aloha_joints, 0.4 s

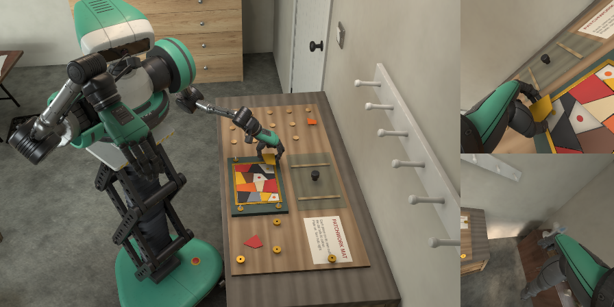R joints 124 44 -71 66 -99 104 -160, 508 -306 639, 0 0 -100, 100 0 0, 96, tips 15 -12 123, 21 106 124, 4 106 125, -13 107 122, -28 104 102. L joints -22 23 11 131 -2 -84 48, 339 373 78, -1 1 -100, -72 -69 0, 45, tips 15 -15 124, 23 -75 126, 7 -76 125, -9 -40 64, -21 -40 57. Torso joints 389. Base. Camera 1184 -723 1319, -52 54 -66, 74 67 -4
[-0.391, 0.394, 0.189, 2.284, -0.035, -1.467, 0.833, 0.47, 0.015, -0.015, 0.124, 0.023, -0.075, 0.126, 0.007, -0.076, 0.125, -0.009, -0.040, 0.064, -0.021, -0.040, 0.057, 2.172, 0.765, -1.240, 1.147, -1.736, 1.817, -2.789, 1.00, 0.015, -0.012, 0.123, 0.021, 0.106, 0.124, 0.004, 0.106, 0.125, -0.013, 0.107, 0.122, -0.028, 0.104, 0.102, 0.389, 0.000, 0.000, 0.000]

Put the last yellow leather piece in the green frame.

[-0.366, 0.360, 0.116, 2.229, -0.122, -1.448, 0.892, 0.32, 0.015, -0.019, 0.124, 0.023, -0.073, 0.126, 0.007, -0.074, 0.125, -0.009, -0.040, 0.064, -0.021, -0.040, 0.057, 2.171, 0.766, -1.240, 1.146, -1.735, 1.816, -2.790, 1.00, 0.015, -0.012, 0.123, 0.021, 0.106, 0.124, 0.004, 0.106, 0.125, -0.013, 0.107, 0.122, -0.028, 0.104, 0.102, 0.389, 0.000, 0.000, 0.000]
